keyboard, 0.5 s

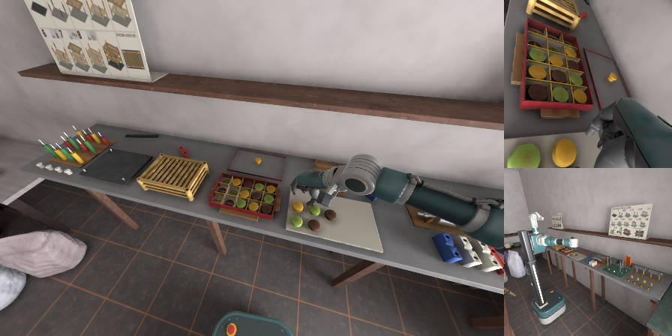R 167 480 327, 0 100 0, -63 0 77, 27, tips 15 18 124, 15 76 125, 7 44 74, -10 41 66, -21 39 60. Base. Head 9 46. Camera 542, 0 72 70, 100 0 0

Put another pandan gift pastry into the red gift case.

> d42 f10 s19 e2
